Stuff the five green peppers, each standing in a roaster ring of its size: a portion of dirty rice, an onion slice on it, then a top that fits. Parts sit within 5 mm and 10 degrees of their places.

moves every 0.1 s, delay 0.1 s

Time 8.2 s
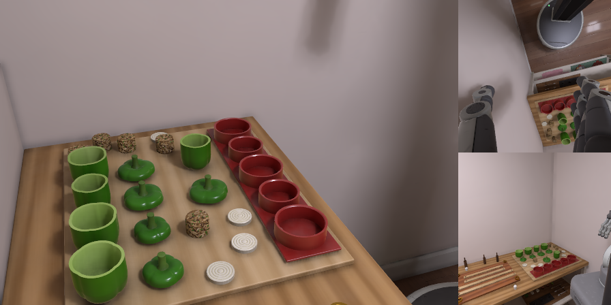C530 R588541538500600500500500400152t500408676i530590678m500590678r470590678e665440486

hold
Ri500503499r500503499
Ri500513494r500513494
Ri500520490r500520490
Ri500527483r500527483
Ri500521485r500521485
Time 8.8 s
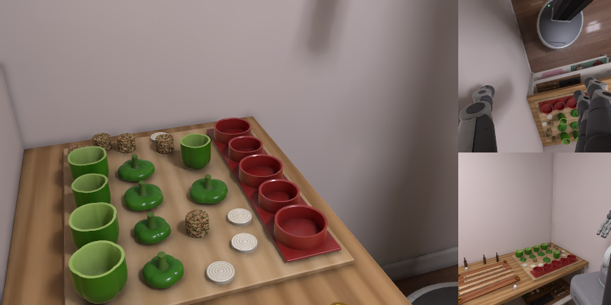C530 R588541538500600500500500400152t500407676i530610668m500590678r470610668e665440486

Ri500514489r500514489
Ri500507494r500507494
hold
Rt500501500m500499500
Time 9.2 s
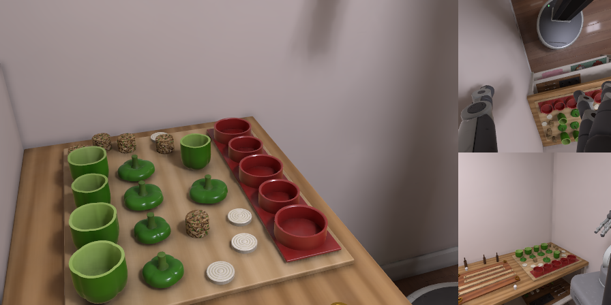C530 R588541538500600500500500400152t500407676i530624658m500590678r470624658e665440486

R498501493500501500500t500509500m500491500
R496504483500504500500t500512500m500488500
R492507469500505500500t500511499m500489499
R488508456500505500500t500509499m500490499
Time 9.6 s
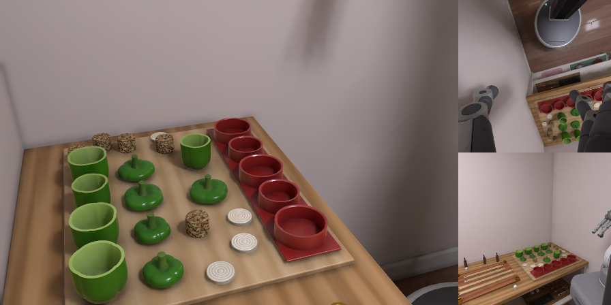C530 R586543531500600500495500400136t500419676i530624657m500578678r470624657e665439483

R486509449500505500500t500507500m500489500
R486509448500505500500t500507500m500488500
R487509448499505500500t500507500m500489500
R487509449499505500500t500507500m500495500
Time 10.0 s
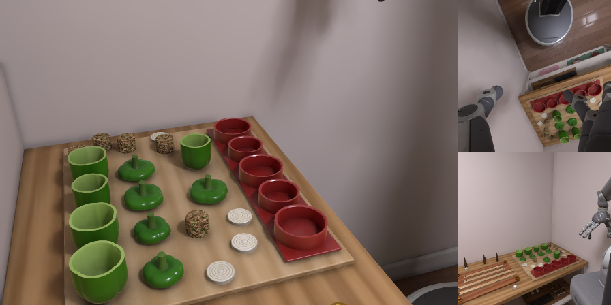C530 R580546510500600500487500401116t500426676i530624657m500566678r470624657e664438477

R486508449499505500500t500508500m500497500
R486509448499505501500t500508500m500498500
R486509448499505501500t500499500i500499501m500494500r500499501
R486509449499505500500t500500501i500493506m500491500r500493506
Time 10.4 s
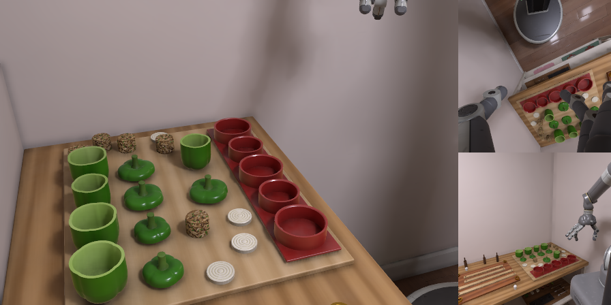C530 R574550487500600500479500402104t500434676i530624657m500561678r470624657e662438473

R486509449499505500500t500503499i500501500m500501500r500501500e487503508
R486509449499505501500t500503499i500501499m500501500r500501499e485504508
R486509449499505500500t500504499i500504497m500505500r500504497
R486509448499505499500
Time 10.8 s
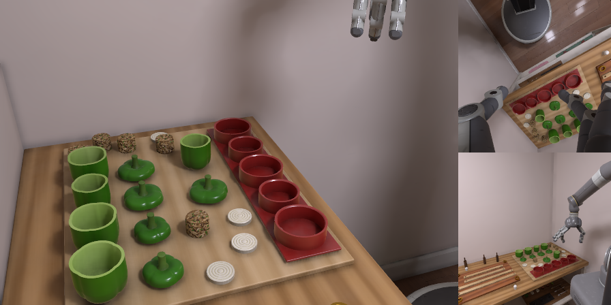C530 R568555461500600499470500404100t500436676i530624657m500559678r470624657e653440477

R485510449498505498500m500502500
R486511449498505498500
R487511449498505498500
R486511449498505499500
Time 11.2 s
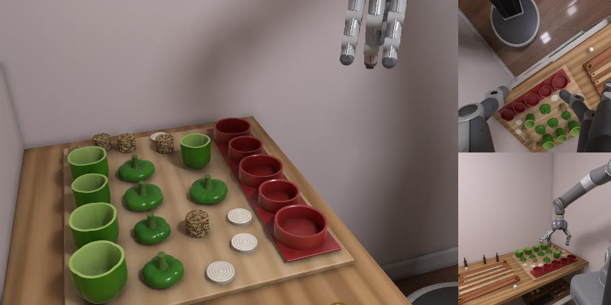C530 R562559441504600498464499407100t500437676i530625657m500560678r470625657e642444478

R486512450498505499500
R486513450498505498500
R486514450498505498500e464521487
R486516450498505499500e466522484
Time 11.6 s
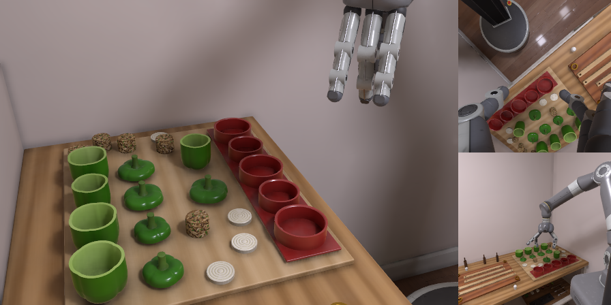C530 R556565418507600495456499410100t500437676i530625657m500560678r470625657e626451474

R487517452498505499500e469522481
R488518454498505499500e471523479
R490517463498505499500
R492513475498504499500
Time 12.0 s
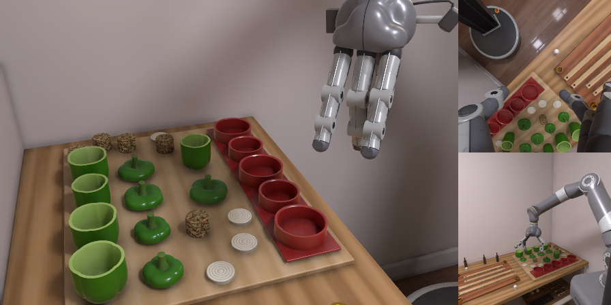C530 R550574395510599493448499415100t500437676i530625657m500560678r470625657e609464463

R496506488498502499500
R499501497
hold
hold
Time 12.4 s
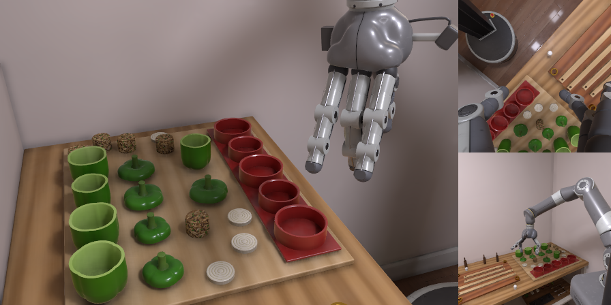C530 R549575392511599491446499416100t500437676i530625657m500560678r470625657e606467461

hold
hold
R500500500
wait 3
B503500497
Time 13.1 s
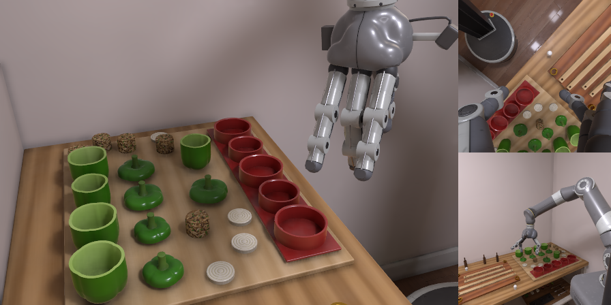C530 R549575392511599491446498416100t500437676i530625657m500560678r470625657e606466461

B512500490
B524500481
B535499471
R497502502 B545498462
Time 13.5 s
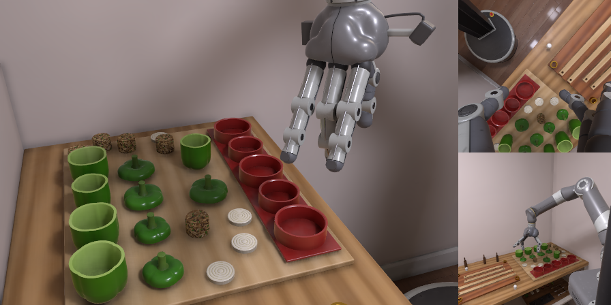C530 R540575398510599491443498418100t500437676i530625657m500560678r470625657e601466464

B553498457
R499500502 B559498455
B562497450
R499500501 B564497447
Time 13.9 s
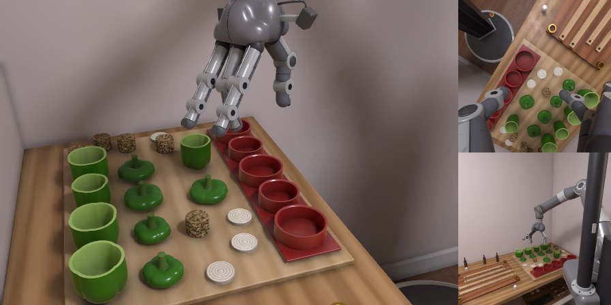C530 R508575421509599489432498426100t500437676i530625657m500560678r470625657e580466477

B562497450
B560497453
B554498457
B546498463
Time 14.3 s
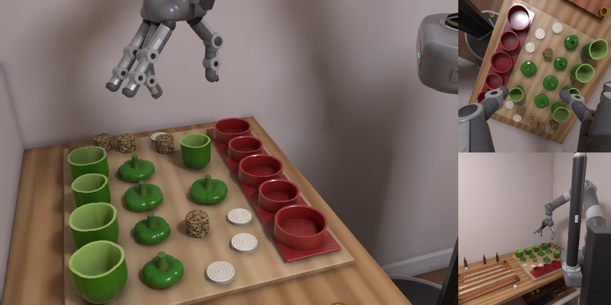C530 R476575453508599488422498438100t500437676i530625657m500560678r470625657e556466497

B537499469
R502499499 B527499478
B516499488
R502499497
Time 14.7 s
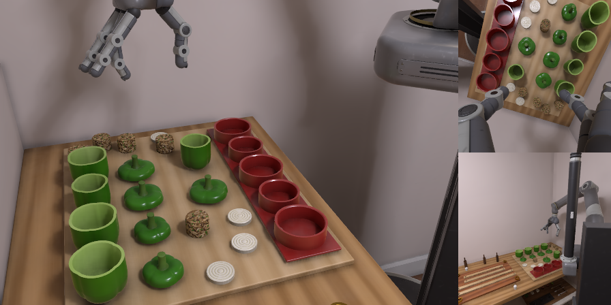C530 R461576473507599487416498445100t500437676i530625657m500560678r470625657e542467513

hold
hold
R499500501
hold
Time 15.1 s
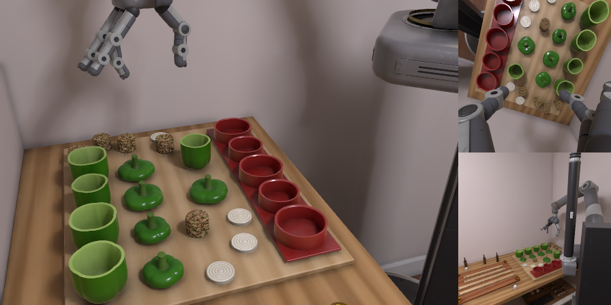C530 R461575472506599487417498445100t500437676i530625657m500560678r470625657e542466512

hold
hold
hold
Re501495491
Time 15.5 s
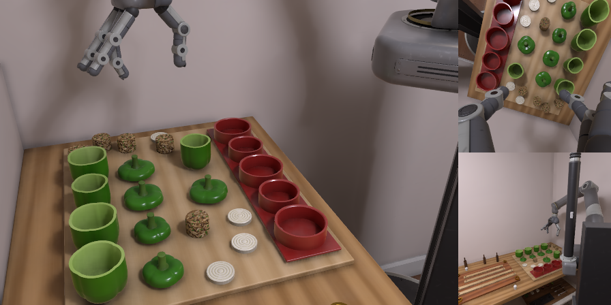C530 R461575472506599487417498445100t500437676i530625657m500560678r470625657e542466512

Re501492483
Re502492482
Re502493483
Re501494483
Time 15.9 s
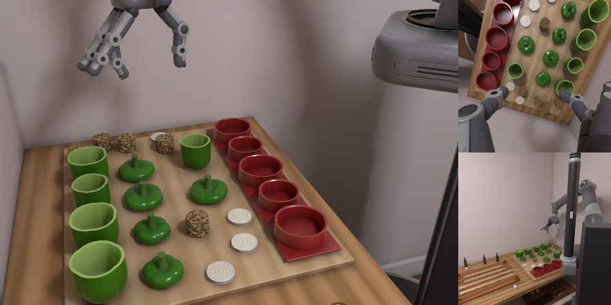C530 R461575472506599487417498445100t500437676i530625657m500560678r470625657e542464507

Re501494484
hold
hold
hold
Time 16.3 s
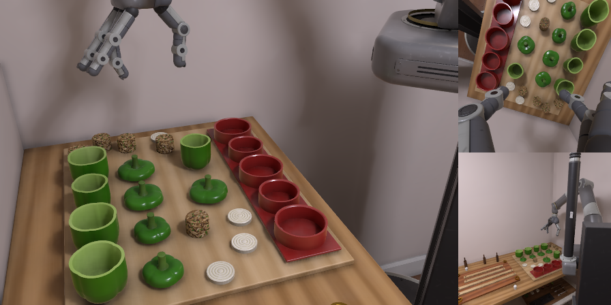C530 R461575472506599487417498445100t500437676i530625657m500560678r470625657e543462501

hold
hold
R496506494500502500500t500503500m500497500
R490512488500504500500t500511500m500489500
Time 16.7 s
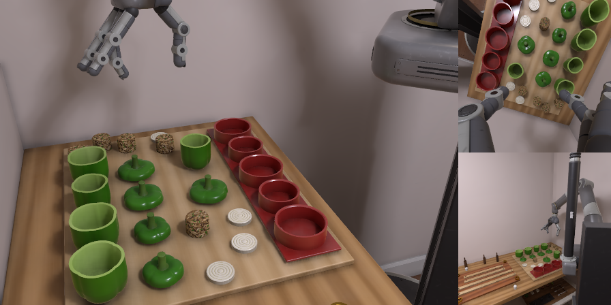C530 R461576471506599487416498446099t500437676i530625657m500560678r470625657e542462500

R482519479500504500500t500503500i500499501m500496500r500499501
R477523473500504500500t500501500i500499500m500498500r500499500
R475525469500505501500t500506500m500496500
R474526468500505501500t500499500i500499501m500494500r500499501
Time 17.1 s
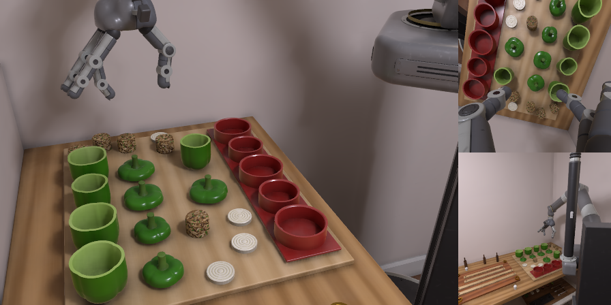C530 R453584462506599487413499451089t500442676i530623658m500554678r470623658e534469497

R475527469500504501500t500501500i500501499m500497500r500501499
R475528469500504501500t500501500m500499500
R475529470500504501500t500505500i500497502m500495500r500497502
R476531471500504502500t500503500i500501499m500499500r500501499
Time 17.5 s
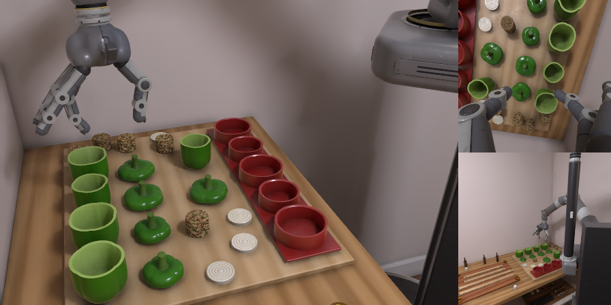C530 R442597448505599487410499457083t500444676i530624657m500550678r470624657e523483488

R479532475500505502500t500502500i500501500m500497500r500501500
R483532479500505501500t500502500i500502499m500502500r500502499
R488525485499503501500
R493516492499502502500
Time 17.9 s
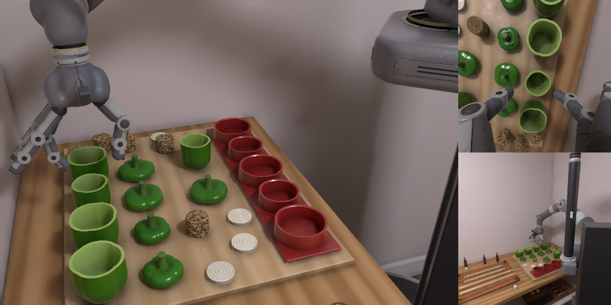C530 R433611437504599487407499463078t500447676i530625657m500548678r470625657e515499478

R497507498
R499501500500501501500
R500500500
hold
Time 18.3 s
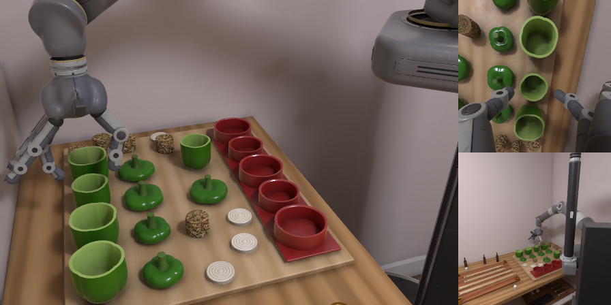C530 R432613436502599486406498465078t500448676i530625657m500549678r470625657e514503476

hold
hold
hold
R501507499
R501514499
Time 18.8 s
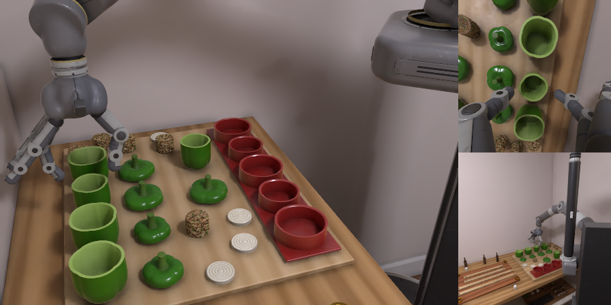C530 R432614436502599486406497465078t500448676i530625657m500549678r470625657e514503477

R501521499
R501523500
R501519500
R500512500
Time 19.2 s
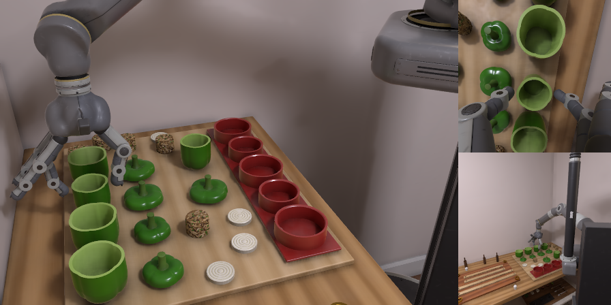C530 R432623436503599486406498465078t500448676i530625657m500549678r470625657e513508476

R500506500
hold
hold
hold
Rt500508493m500492491
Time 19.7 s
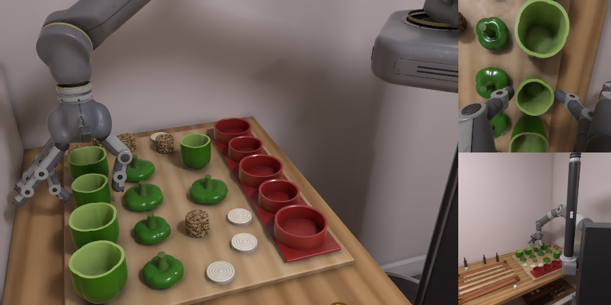C530 R432625436502599486406497465078t500448676i530625657m500549678r470625657e512510476

Rt500512488m500488486
Rm500494493
Rt500504497m500499501
Rt500502504i500498502m500494503r500498502
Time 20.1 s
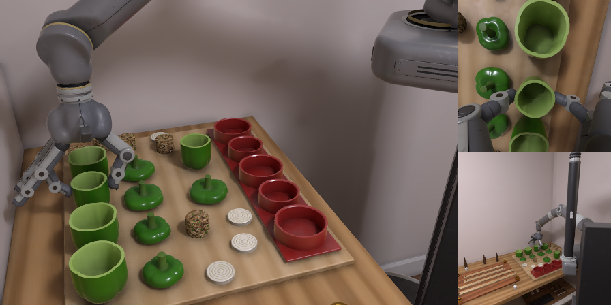C530 R432625436502599486406497465064t500456666i530625657m500543669r470625657e512510476

Ri500494505m500492501r500494505
R500498500t500502502i500493506m500491498r500493506
R500496500t500504499i500493506r500493506
R502490500i500493505m500495498r500493505
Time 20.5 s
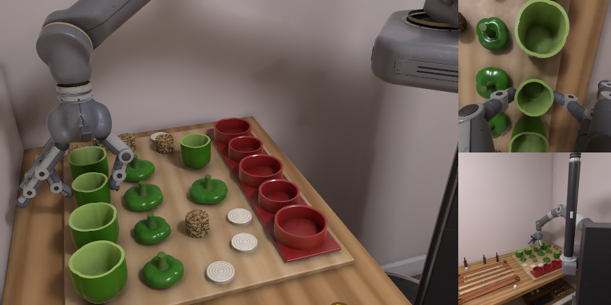C530 R432625435502599486406497465062t500455671i530618663m500540671r470618663e512510476

R505483500i500496503r500496503
R514477501i500497502r500497502
R529475501i500496503r500496503
R540476502
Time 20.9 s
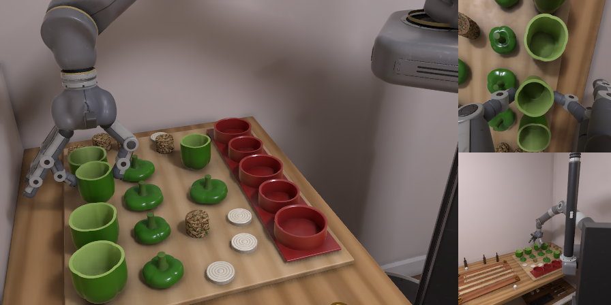C530 R437617436502599486406497465062t500456670i530613666m500541670r470613666e514502477

R546482502
R549488502
R550491501i500500499m500494499r500500499
R550494501
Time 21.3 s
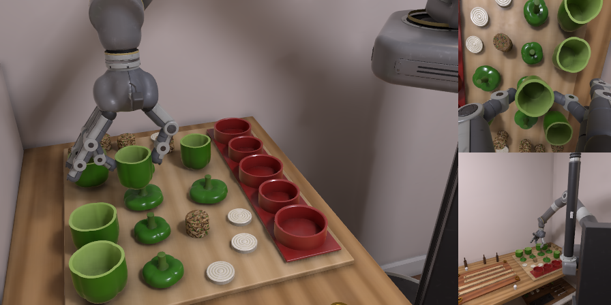C530 R458610436501599486406496465062t500456670i530610669m500541670r470610669e524482481

R550496502i500499500r500499500
R550498502i500496502r500496502
R550499502
R550500501
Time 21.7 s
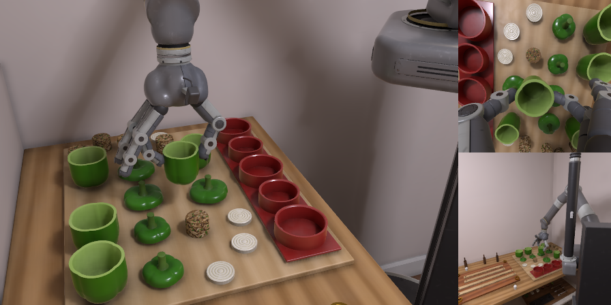C530 R483609437501599486406496465062t500456670i530606670m500541670r470606670e536466483

R550501501
R550503501
R550504501
R549505502
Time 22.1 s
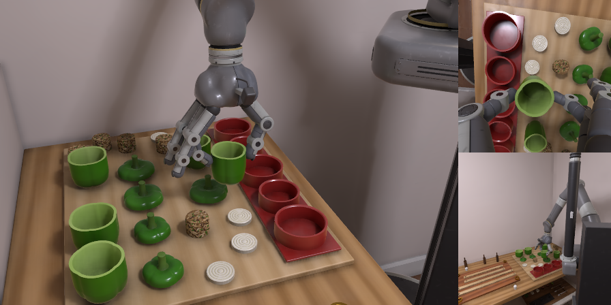C530 R502610438502599486406497465062t500456670i530606670m500541670r470606670e543460482

R547507502
R538507501
R526505501
R514504501
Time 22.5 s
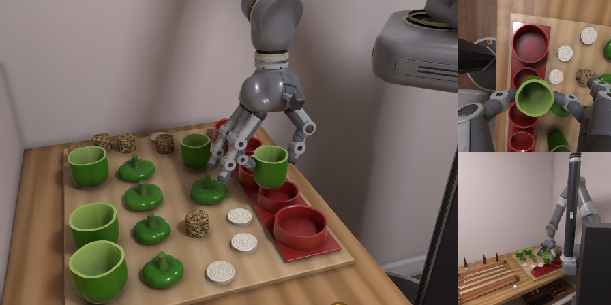C530 R521613438502599486406497465062t500456670i530606670m500541670r470606670e549455479

hold
R501500500500500499500
hold
hold
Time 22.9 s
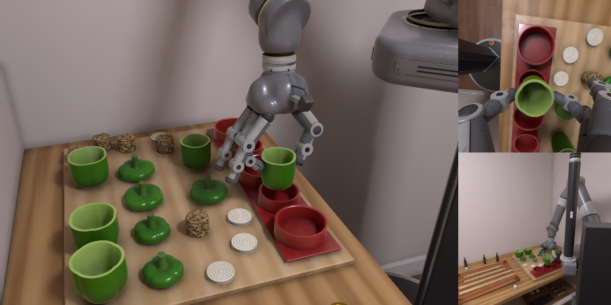C530 R523613439503599486406497465062t500456670i530606670m500541670r470606670e549455478

hold
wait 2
R502504500
R504510499
R503517499
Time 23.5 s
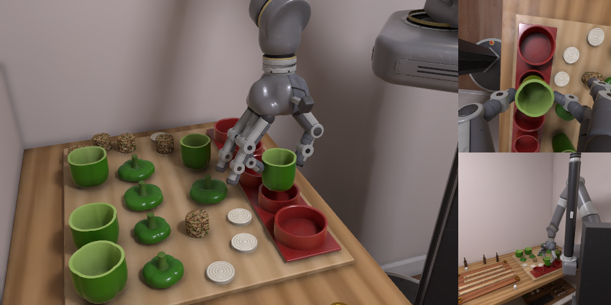C530 R524615439503599486406498465062t500456670i530606670m500541670r470606670e548455478

R501521500
R500519500
R500513500
R500505500
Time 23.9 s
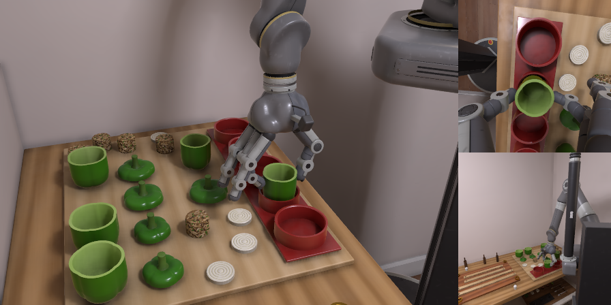C530 R524623438503599486406498465062t500456670i530606670m500541670r470606670e542461474

hold
hold
R500500500
Rt500502500m500495499
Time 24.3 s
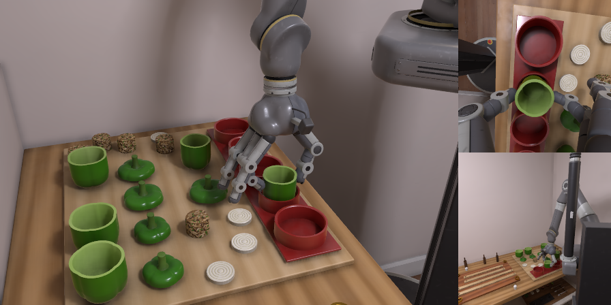C530 R524624438503599486406498465062t500456670i530606670m500541670r470606670e541462473

Rt500501500m500498500
R500499500t500499501m500501501
R500498500t500498503m500502504
R500496500t500497506m500503506
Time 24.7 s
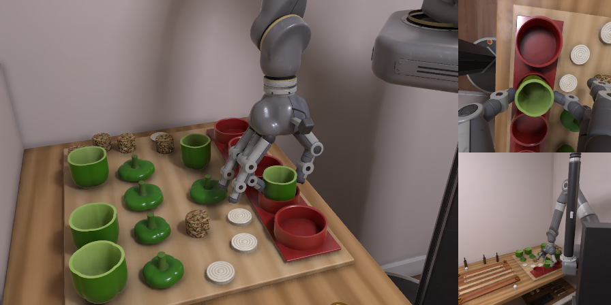C530 R524623438503599486406498465065t500454671i530606670m500543672r470606670e541461473

R501488500t500496506m500504506
R499479500t500489504i500509494m500511504r500509494
R492476495t500490501i500512492m500510502r500512492
R483478488i500512492r500512492
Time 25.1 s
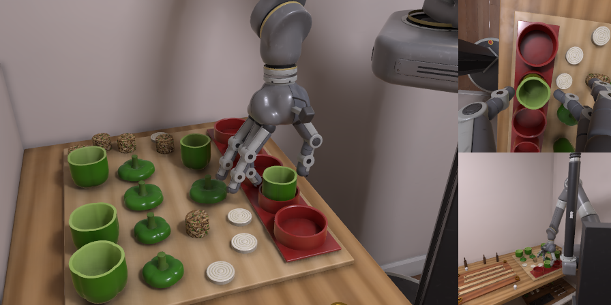C530 R524617438502599486406497465081t500447677i530610668m500551678r470610668e545458475

R470484479i500509493r500509493e498502502
R460490472i500508494m500502500r500508494e488510497
R456495469
R456497468
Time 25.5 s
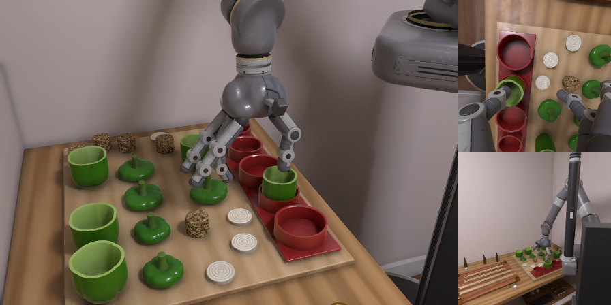C530 R509611428503599486406498465090t500442676i530623658m500555678r470623658e545458476

R456499468
R455501469
R455502469
R455502469
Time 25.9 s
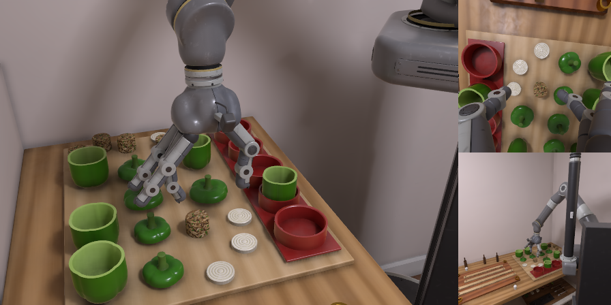C530 R490611413504599487406499465091t500442676i530624657m500556678r470624657e536467470

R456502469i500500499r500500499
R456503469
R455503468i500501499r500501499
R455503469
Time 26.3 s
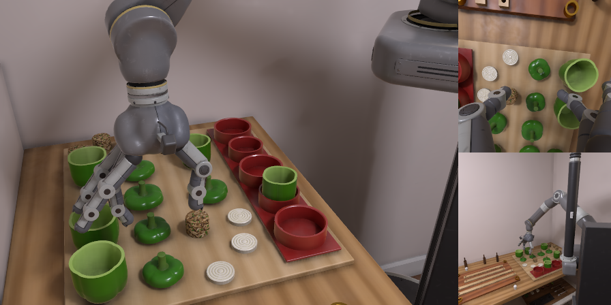C530 R470612399504599487406499465091t500442676i530624657m500556678r470624657e527481461

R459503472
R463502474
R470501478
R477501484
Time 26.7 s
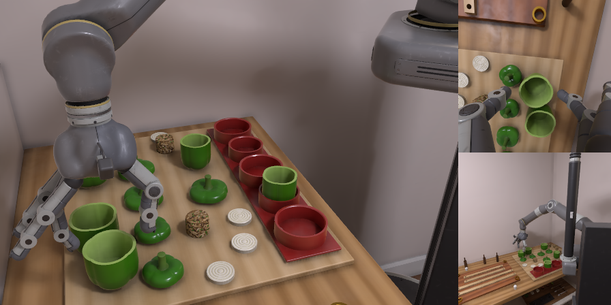C530 R451613386504599487406499465091t500442676i530625657m500556678r470625657e521503449

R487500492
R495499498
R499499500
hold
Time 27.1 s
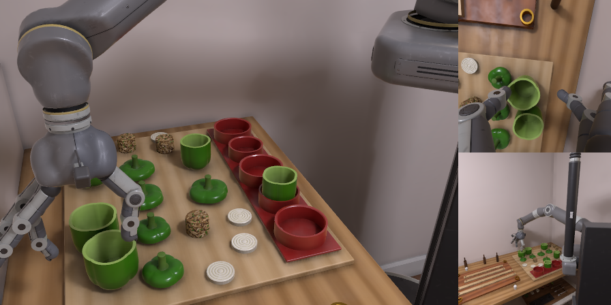C530 R448613384503599486406498465091t500442676i530625657m500556678r470625657e520508447

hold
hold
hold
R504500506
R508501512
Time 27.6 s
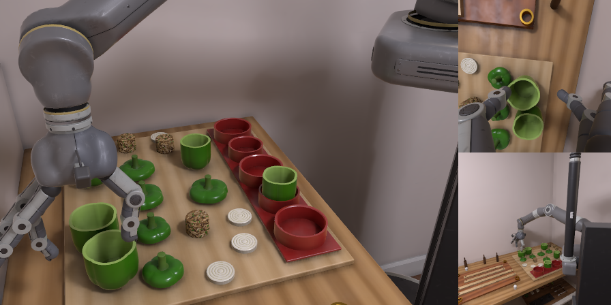C530 R448613384503599486406498465091t500442676i530625657m500556678r470625657e520507447

R510504514
R510509512
R506517508
R503522503
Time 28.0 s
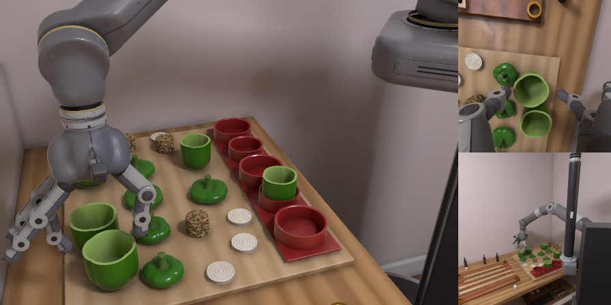C530 R451615389502599486406497465091t500442676i530625657m500556678r470625657e520502451

R501520501
R500512500
R500505501
R500501501
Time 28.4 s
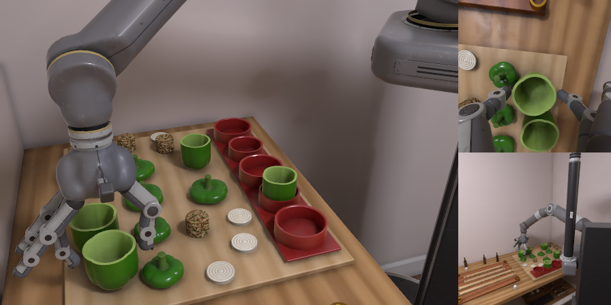C530 R452624390503599486406498465091t500442676i530625657m500556678r470625657e519506451

hold
hold
Rt500503500m500496500
Rt500511497m500488496
hold
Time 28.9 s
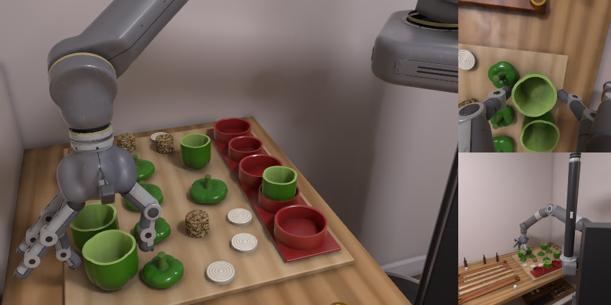C530 R452624390503599486406498465083t500445675i530625657m500551677r470625657e519506451

Rt500502500m500498500
Rt500505501i500495504m500493502r500495504
Ri500493506m500491502r500493506
R500499500t500508500i500493506m500489498r500493506
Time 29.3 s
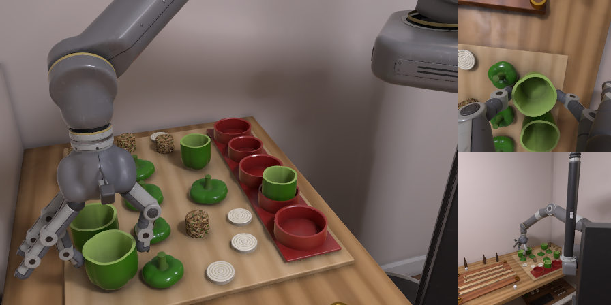C530 R452624390503599486406498465076t500448675i530622659m500548677r470622659e519506451

R500498500i500492506r500492506
R500494500i500492506r500492506
R500486500i500492506r500492506
R502478501i500492505r500492505
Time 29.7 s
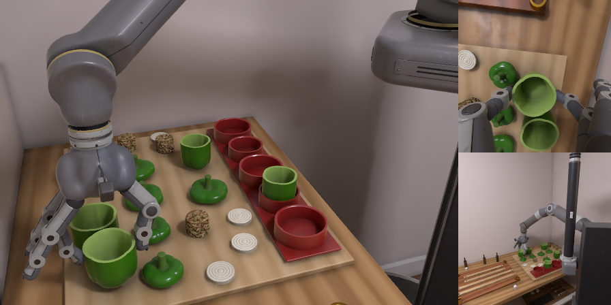C530 R452622390503599486406498465074t500449675i530613666m500546676r470613666e519505451

R511470503
R520464506
R531468510i500496502r500496502
R540476513
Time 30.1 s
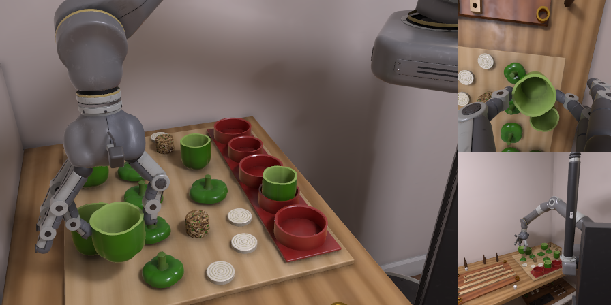C530 R458609392502599486406497465073t500449675i530606671m500546676r470606671e523493454

R546485514e519461517
R547491515
R547496515
R547499515
